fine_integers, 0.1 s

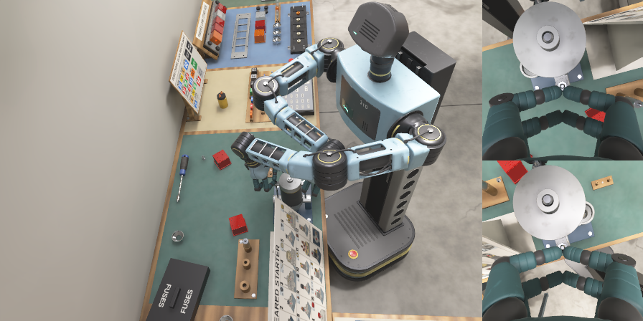R 330 49 957, 21 -22 -95, -72 -70 0, 0, tips 19 -8 109, 19 8 109, -19 6 108, -19 -6 107. L 445 -28 956, -22 21 -95, 71 71 -1, 0, tips 19 8 109, 19 -9 109, -19 -6 108, -19 6 108. Base. Camera 696 677 2124, -14 -59 -80, -89 42 -16
33009,4885,95657,27526,-11595,4319,31,1860,-820,10897,1857,830,10894,-1857,591,10760,-1857,-608,10747,44532,-2789,95576,-10901,-26273,-1573,35,1859,786,10897,1857,-869,10922,-1857,-633,10767,-1857,586,10783,0,0,0

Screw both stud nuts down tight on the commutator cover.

33533,5355,95613,24527,-16260,3953,0,1860,-284,10599,1857,80,10346,-1857,148,10481,-1857,-59,10401,43902,-3276,95514,-15927,-23818,-2377,0,1859,346,10639,1857,-115,10371,-1857,-182,10503,-1857,85,10432,4,-1,3
